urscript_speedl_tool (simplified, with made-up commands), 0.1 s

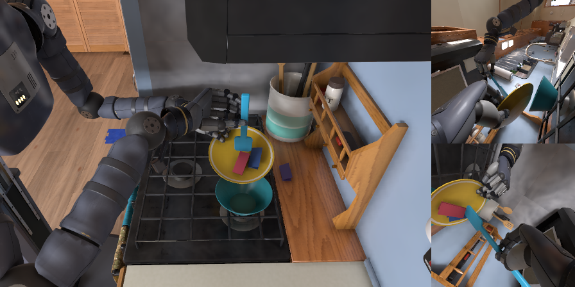R 57 414 550, 99 16 2, -3 7 100, 1, tips 19 40 124, 21 59 126, 5 52 124, -12 45 120, -27 50 109. L 16 568 664, 80 36 -48, 2 79 62, 0, tips 15 -40 123, 19 -54 125, 1 -52 124, -13 -53 121, -27 -51 109. Camera 711, 0 66 75, 100 0 0

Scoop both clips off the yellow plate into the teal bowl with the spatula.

right: speedl(in_tool([-0.015, 0.048, 0.010, 0.00, 0.00, 0.00]), a=5)
right: rq_move(255)
right: set_thumb([0.000, 0.000, 0.000])
right: set_index([0.006, 0.012, 0.012])
right: set_middle([0.000, 0.000, 0.000])
right: set_ring([0.000, 0.000, 0.000])
right: set_little([0.000, 0.000, 0.000])
left: speedl(in_tool([0.000, 0.000, 0.000, 0.00, 0.00, 0.00]), a=5)
left: rq_move(255)
left: set_thumb([0.000, 0.000, 0.000])
left: set_index([0.000, 0.000, 0.000])
left: set_middle([0.002, -0.012, 0.008])
left: set_ring([0.000, 0.000, 0.000])
left: set_little([0.000, 0.000, 0.000])
